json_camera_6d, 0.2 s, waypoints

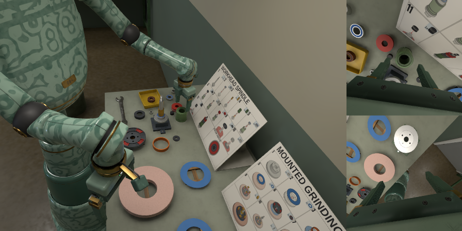R -139 194 571, -6 74 67, -39 60 -70, 110. L 46 -55 1142, -6 74 67, 59 57 -57, 72. Base. Camera 811, 6 -74 -67
{"right": {"position": [-0.139, 0.194, 0.571], "rotation": [0.920, 0.299, -0.255, -0.388, 0.598, -0.702], "gripper": 0.110}, "left": {"position": [0.046, -0.055, 1.142], "rotation": [0.806, -0.365, 0.466, 0.589, 0.568, -0.574], "gripper": 0.072}, "base": [0.000, 0.000, 0.000]}

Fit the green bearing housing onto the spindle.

{"right": {"position": [-0.139, 0.194, 0.571], "rotation": [0.920, 0.298, -0.255, -0.388, 0.598, -0.702], "gripper": 0.110}, "left": {"position": [0.045, -0.043, 1.152], "rotation": [0.806, -0.365, 0.466, 0.589, 0.568, -0.575], "gripper": 0.072}, "base": [0.000, 0.000, 0.000]}
